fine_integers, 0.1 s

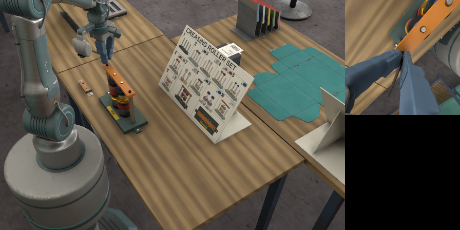R 376 161 214, -1 -4 -100, -97 -23 1, 4. Base. Camera -264 -873 1111, 49 50 -71, 71 -70 0
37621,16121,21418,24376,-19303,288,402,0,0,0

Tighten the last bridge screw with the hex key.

37480,15966,21410,28305,-12974,390,0,-6,-7,0
